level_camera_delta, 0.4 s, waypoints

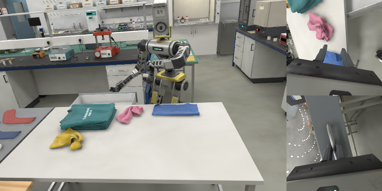R -420 859 1885, -50 14 -85, 6 99 12, 13. L -35 652 1486, -28 82 -50, 41 57 71, 45. Base. Camera 1571, -4 42 91, 100 8 0

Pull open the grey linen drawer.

R501495517499500497487 L502499500500500500500 B500500500
